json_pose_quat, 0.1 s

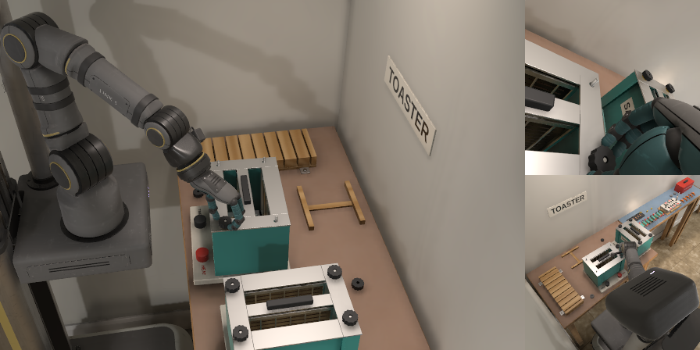R 333 -180 170, 0 0 -100, 77 -64 0, 26, tips 13 20 105, 18 59 105, 3 58 105. Base. Camera 256 -1022 1009, 13 75 -65, 99 -17 0
{"arm": {"position": [0.333, -0.180, 0.170], "rotation": [0.002, -0.905, -0.425, -0.002], "gripper": 0.026, "thumb": [0.013, 0.020, 0.105], "index": [0.018, 0.059, 0.105], "middle": [0.003, 0.058, 0.105]}, "base": [0.000, 0.000, 0.000]}

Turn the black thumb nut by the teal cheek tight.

{"arm": {"position": [0.332, -0.181, 0.169], "rotation": [0.002, -0.744, -0.668, -0.001], "gripper": 0.033, "thumb": [0.013, 0.016, 0.105], "index": [0.018, 0.062, 0.105], "middle": [0.003, 0.061, 0.105]}}
